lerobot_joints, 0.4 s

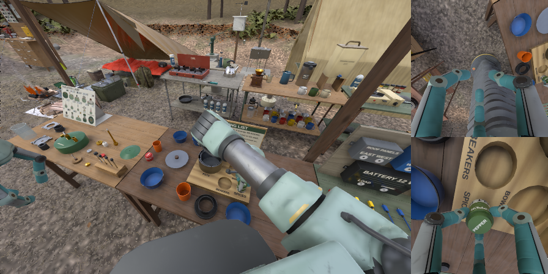R joints 89 -19 136 105 92 54 120, 415 -308 77, 0 0 -100, 68 -73 0, 42, tips 0 -29 146, 26 14 146, -26 14 146. L joints 120 68 -93 124 -114 131 -19, 353 332 464, 0 0 -100, 86 -50 0, 40, tips 0 28 147, 24 -14 147, -24 -14 147. Torso joints 496. Base. Head -15 42. Camera 106 -19 758, 71 -19 -67, -26 -97 0
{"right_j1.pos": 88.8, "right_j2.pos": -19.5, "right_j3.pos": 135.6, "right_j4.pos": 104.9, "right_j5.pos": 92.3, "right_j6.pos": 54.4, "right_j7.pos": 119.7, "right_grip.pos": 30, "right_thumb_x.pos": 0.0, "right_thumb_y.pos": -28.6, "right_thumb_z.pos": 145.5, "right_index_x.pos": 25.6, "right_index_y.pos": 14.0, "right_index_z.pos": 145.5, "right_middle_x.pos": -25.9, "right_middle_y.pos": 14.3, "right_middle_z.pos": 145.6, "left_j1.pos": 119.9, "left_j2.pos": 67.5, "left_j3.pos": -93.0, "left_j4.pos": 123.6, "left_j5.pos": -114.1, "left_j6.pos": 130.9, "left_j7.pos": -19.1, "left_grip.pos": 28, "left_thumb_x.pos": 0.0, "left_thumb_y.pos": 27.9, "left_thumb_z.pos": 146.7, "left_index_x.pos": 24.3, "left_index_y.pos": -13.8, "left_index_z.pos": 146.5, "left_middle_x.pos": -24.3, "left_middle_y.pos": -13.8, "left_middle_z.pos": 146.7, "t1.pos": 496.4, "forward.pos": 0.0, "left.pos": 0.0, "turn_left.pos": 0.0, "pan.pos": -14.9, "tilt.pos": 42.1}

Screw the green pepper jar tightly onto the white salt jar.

{"right_j1.pos": 87.8, "right_j2.pos": -18.5, "right_j3.pos": 136.7, "right_j4.pos": 103.2, "right_j5.pos": 93.3, "right_j6.pos": 52.7, "right_j7.pos": 152.3, "right_grip.pos": 19, "right_thumb_x.pos": 0.0, "right_thumb_y.pos": -2.2, "right_thumb_z.pos": 132.7, "right_index_x.pos": -7.7, "right_index_y.pos": -4.3, "right_index_z.pos": 124.6, "right_middle_x.pos": 8.1, "right_middle_y.pos": -4.3, "right_middle_z.pos": 123.8, "left_j1.pos": 119.9, "left_j2.pos": 67.0, "left_j3.pos": -93.0, "left_j4.pos": 123.1, "left_j5.pos": -114.1, "left_j6.pos": 131.0, "left_j7.pos": -19.1, "left_grip.pos": 28, "left_thumb_x.pos": 0.0, "left_thumb_y.pos": 27.5, "left_thumb_z.pos": 146.7, "left_index_x.pos": 24.3, "left_index_y.pos": -14.3, "left_index_z.pos": 147.1, "left_middle_x.pos": -24.5, "left_middle_y.pos": -14.0, "left_middle_z.pos": 147.1, "t1.pos": 495.0, "forward.pos": 0.0, "left.pos": -0.2, "turn_left.pos": 0.0, "pan.pos": -14.9, "tilt.pos": 42.1}
